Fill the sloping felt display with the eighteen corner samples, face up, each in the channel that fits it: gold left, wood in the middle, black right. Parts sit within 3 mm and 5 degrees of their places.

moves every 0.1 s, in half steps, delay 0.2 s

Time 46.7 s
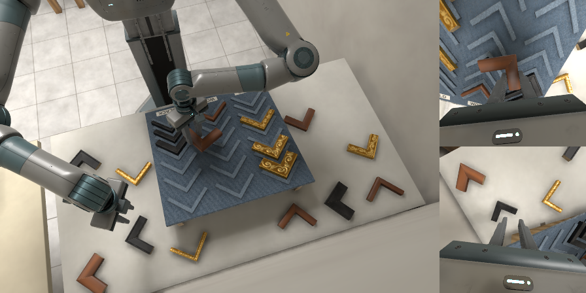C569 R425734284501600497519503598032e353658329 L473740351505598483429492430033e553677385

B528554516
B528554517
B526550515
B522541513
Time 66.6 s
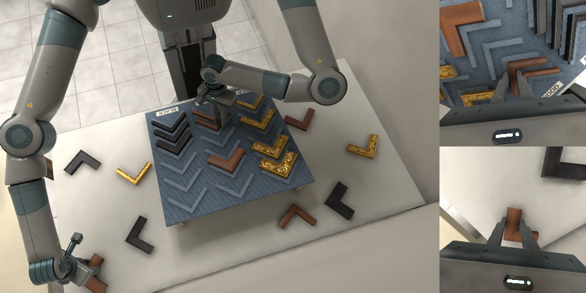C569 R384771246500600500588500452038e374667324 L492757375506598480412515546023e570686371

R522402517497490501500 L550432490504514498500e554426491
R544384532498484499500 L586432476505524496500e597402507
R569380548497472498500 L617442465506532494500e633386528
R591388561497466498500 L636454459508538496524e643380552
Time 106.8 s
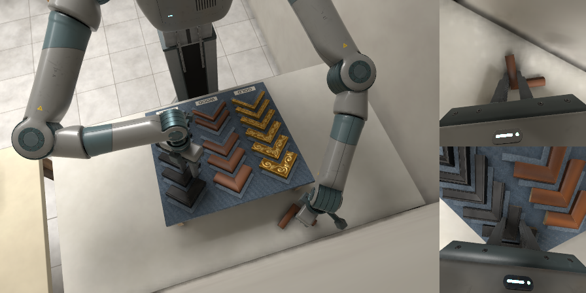C569 R466747323506598481588485455038e378673324 L565771292499600500437500422023e581672370

R497468505e501478491 L498436503
R491450499 L496398507500506500500
R482438491502500501500 L492372512500510500500
R470436473503500502500 L483356518500518500500
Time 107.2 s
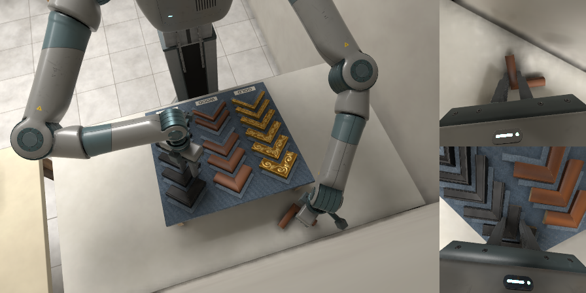C569 R465745323506598481588485455038e378670323 L564766292500600500437500422023e584668371

R458442458506500502500 L476350525498524499500
R448452444508500503500 L467352531498534499500
R443462438508500503532 L458358537498542499500
R441470434508502503500e450458510 L454370544498548499500
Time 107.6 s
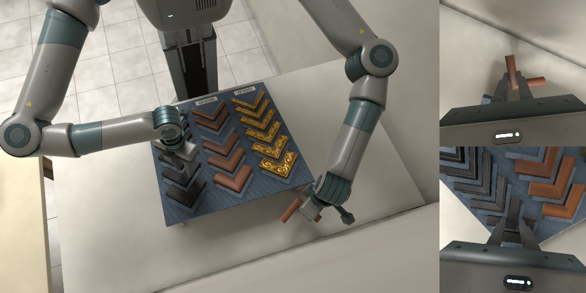C569 R461736319506598482588487455038e372663323 L562745294500600499430499429023e593656373

R437476432508502503500 L452382547498552499500
R437482432508500503500 L449398548498554499500
R436486431506500502500 L449408548499554497500
R436490431506500502500 L449420548499554497500
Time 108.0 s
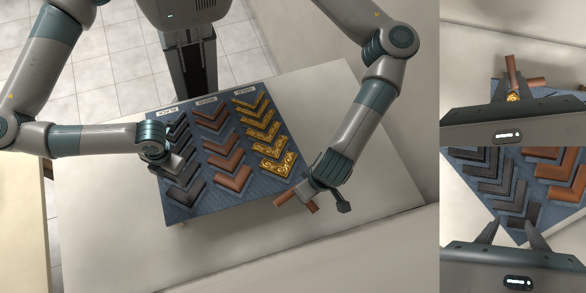C569 R452732309504599487588490454070e364657325 L555725300501600497414499448023e598646376

R436492431506500502500 L449428548499554497500e506460502
R437494429508500503500 L449436548499552497500e503462499
R437496429508500503500 L449444548499552497500e501462498
R437496429508500503500 L450448546498552496500e496472495
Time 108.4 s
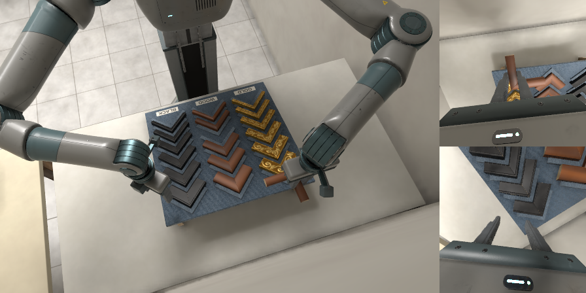C569 R442730298503600491588493454070e358654328 L547712307501600495403500475023e600639377

R436498431508500503500 L450454546498554496500e496472495
R437498432 L450458546498554496500
R438502434506500502500 L449462548499554497500
R443502441505500503500 L451466549498552496500
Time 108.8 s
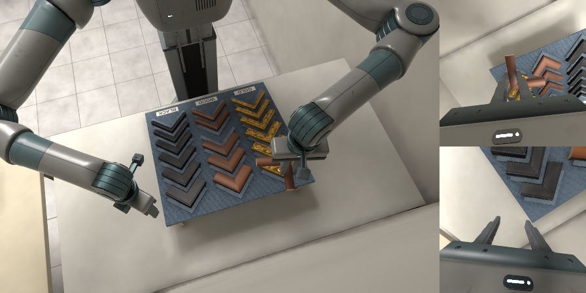C569 R432730286502600496588496453070e356652328 L539705314502600493400502503023e600634377

R451502448505500503500 L452468547498552496500
R461502457503500502500 L452474547499552494500
R471500468 L452476547499552494500
R482500481502502501500 L450480546499554494500
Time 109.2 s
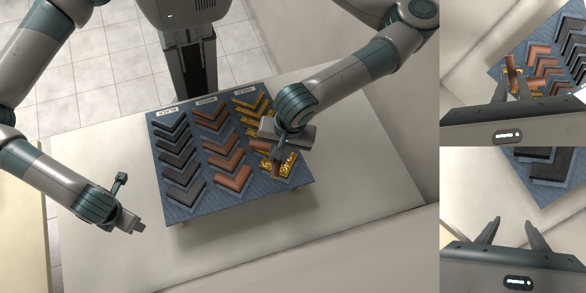C569 R423731277501600499588499453070e356652328 L532700321503600491405505531023e599631376

R489498491 L450482546499554494500
L449486548499554494500
L452490547499552494500
L452494547499552494500
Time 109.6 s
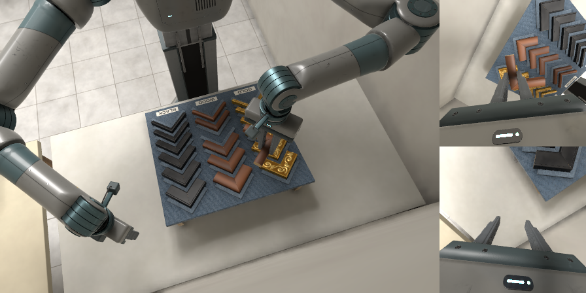C569 R420731273500600501588500453070e356652328 L524697327503599490418508557023e597629374

L452496547500552493500
L452500547498552492500
L452504547498552492500
L449508548498552492500e469496474
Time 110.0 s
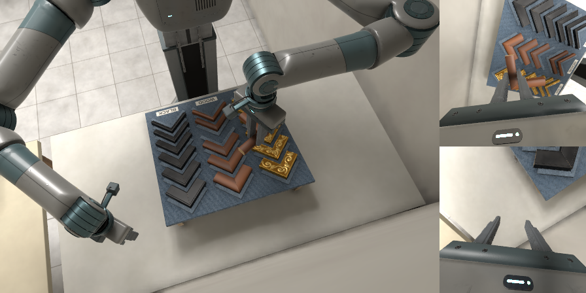C569 R420731273500600501588500453070e356652328 L516696334504599488437512577023e593628370

L449512548500552493500e463498473
L449516548500552493500
L452520547500552493500
L452526547500552493500
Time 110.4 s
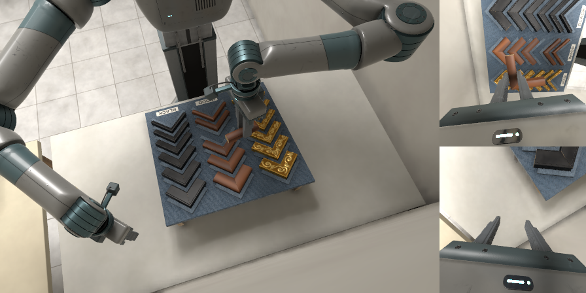C569 R420731273500600500588500453070e356652328 L508697341505599486462515591023e587628366

L452530547498552492500
L452538547499552490500
L452546547499552490500
L451556549499552490500
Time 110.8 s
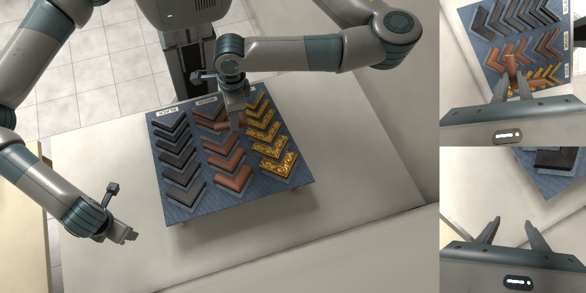C569 R420731273500600500588500453070e356652328 L500702347505599484489516598023e580630361

L451568549499552490500
L452586547499552490500e433552470
L453604545499552490500
L458620542500546493500
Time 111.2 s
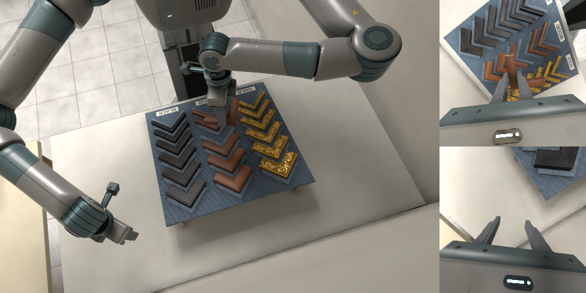C569 R420731273500600500588500453070e356652328 L493711354506598482518516597023e571636356

L464632536500538493500
L474638528501528496500
L482636519499520497500
L492618512
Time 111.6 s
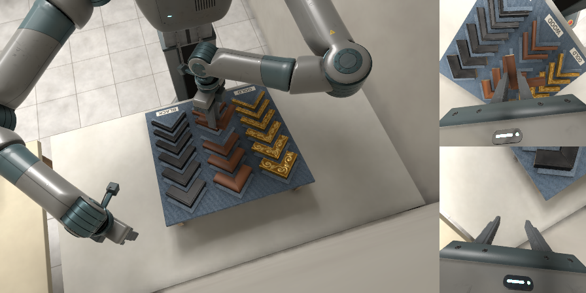C569 R420731273500600500588500453070e356652328 L486729360506598481541515590023e561649354

L498594503e494560513
L503560499
hold
L502512501
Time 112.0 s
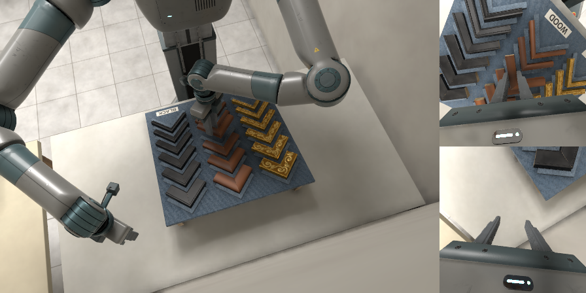C569 R420731273500600500588500453070e356652328 L484748361506598481547514587023e559661355

hold
hold
hold
hold
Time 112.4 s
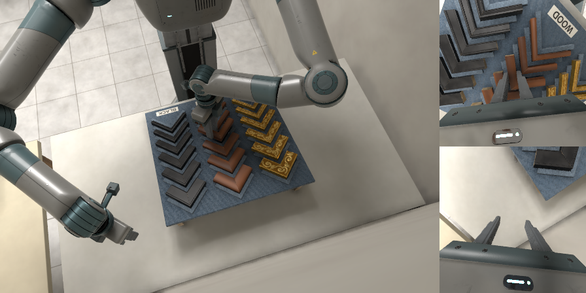C569 R420731273500600500588500453070e356652328 L484750361506598481547514587023e560661356

hold
R503496502
R505496503 L502498504
hold
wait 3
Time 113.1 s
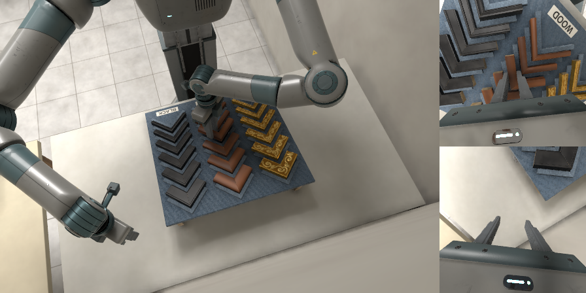C569 R421731273500600500588500453070e356652328 L485750361506598481547514587023e560661356

L503504499498500499500
L502512497
L503518495
L502518497500500500510
L501514498500500500505
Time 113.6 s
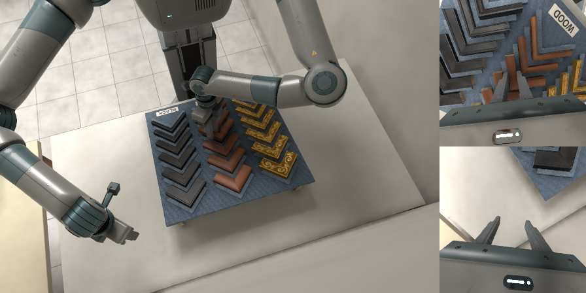C569 R421731273500600500588500453070e356652328 L485752361506598480547515587023e559662356

hold
hold
L502494501
L505472503
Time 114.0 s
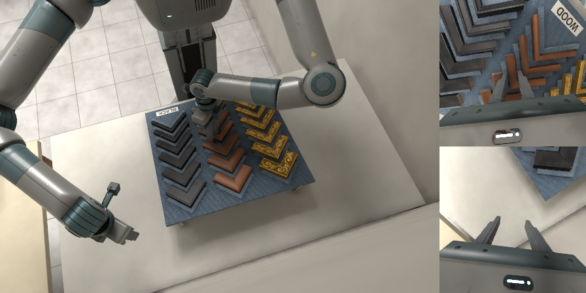C569 R421731273500600500588500453070e356652328 L485754360506598480547514587028e559663356

L512448503
L539426495
L572416486
L603418480
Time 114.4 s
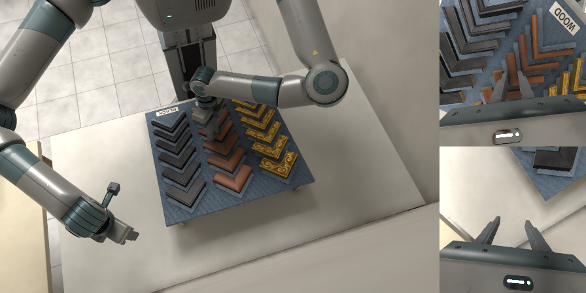C569 R421731273500600500588500453070e356652328 L486748360506598480547515587028e562659356

L620424479500500500540e623410546
L631434484500500500540e632412562
L635440489500500500531
L636444497
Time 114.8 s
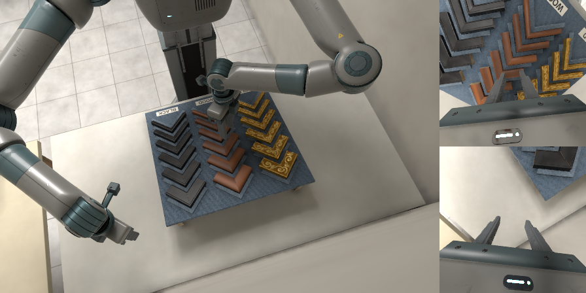C569 R421731273500600500588500453070e356652328 L503736356506598480547515587068e579646362

L637446507
L638450517
L638454527e622442627
L633458538
